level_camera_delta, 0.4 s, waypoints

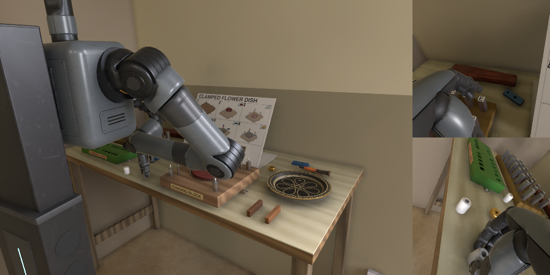R -264 445 1013, 0 100 0, -38 0 92, 15, tips 17 32 123, 25 63 125, 6 63 124, -13 42 57. L -240 317 1318, 42 91 -3, 2 -4 -100, 96, tips 17 12 122, 29 -106 123, 6 -107 125, -13 -40 67. Base. Camera 469, -1 29 96, 100 4 0

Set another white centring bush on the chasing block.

R527465496500498500485t501511496i499493498m500495498r500500500 L487509472508533500477t500482502i499516501m500512500r500500500
